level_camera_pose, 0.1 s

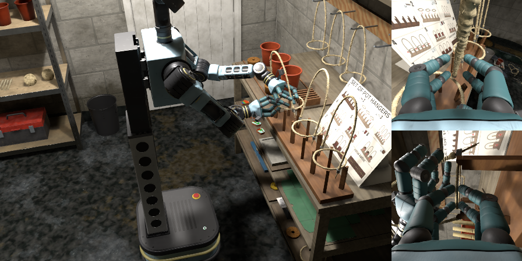R 317 1051 1623, 98 -15 13, 15 99 1, 4, tips 19 -10 131, 19 10 131, -19 9 131, -19 -9 131. L 372 1000 1570, 55 31 -78, -79 -12 -60, 23, tips 19 20 131, 19 -20 131, -19 -20 131, -19 20 131. Base. Camera 1931, -4 59 81, 100 7 0
R579763656598485513515599501004t500500500i500500500m500500500r500500500 L593750643555531422421488440023t500500500i500500500m500500500r500500500 B500500500

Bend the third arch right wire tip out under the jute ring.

R579763656598485515515599501000t500504498i500495498m500495498r500504498 Lm500499500
